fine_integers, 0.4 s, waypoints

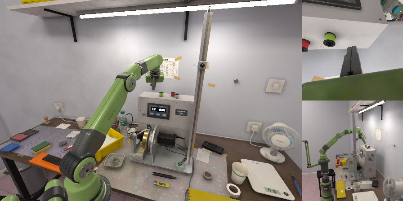R 485 369 404, 19 46 -87, -92 38 0, 0. Camera 45 -399 666, 45 82 -36, 88 -48 0
48508,36925,40378,-14925,22315,3986,0

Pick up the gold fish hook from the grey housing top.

56100,34452,40311,-6989,24298,2223,15
